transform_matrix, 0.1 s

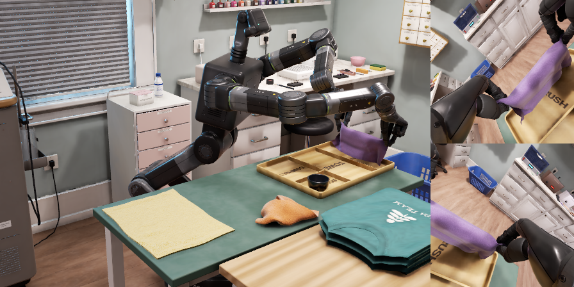R 678 -93 95, 0 0 -100, 50 87 0, 0, tips 16 42 123, 26 51 126, 5 45 123, -10 43 56, -22 41 51. L 495 11 95, -1 0 -100, -70 -72 1, 0, tips 15 -37 125, 24 -47 125, 6 -47 125, -10 -43 56, -22 -42 51. Base. Camera 747 -1999 738, -34 88 -34, 93 37 1
right matrix: -0.867 0.499 -0.004 0.678 0.499 0.867 0.001 -0.093 0.005 -0.001 -1.000 0.095; gripper: 0.000; thumb: 0.016 0.042 0.123; index: 0.026 0.051 0.126; middle: 0.005 0.045 0.123; ring: -0.010 0.043 0.056; little: -0.022 0.041 0.051
left matrix: 0.717 -0.697 -0.008 0.495 -0.697 -0.717 -0.001 0.011 -0.005 0.006 -1.000 0.095; gripper: 0.000; thumb: 0.015 -0.037 0.125; index: 0.024 -0.047 0.125; middle: 0.006 -0.047 0.125; ring: -0.010 -0.043 0.056; little: -0.022 -0.042 0.051
base: 0.000 0.000 0.000

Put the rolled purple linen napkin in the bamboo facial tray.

right matrix: -0.866 0.500 -0.002 0.668 0.500 0.866 0.004 -0.110 0.004 0.003 -1.000 0.064; thumb: 0.021 0.081 0.099; index: 0.016 0.027 0.114; middle: 0.003 0.028 0.111; ring: -0.011 0.042 0.056; little: -0.021 0.041 0.051
left matrix: 0.717 -0.697 -0.005 0.485 -0.697 -0.717 0.000 -0.006 -0.003 0.004 -1.000 0.063; thumb: 0.021 -0.082 0.097; index: 0.016 -0.026 0.113; middle: 0.003 -0.026 0.110; little: -0.021 -0.042 0.051
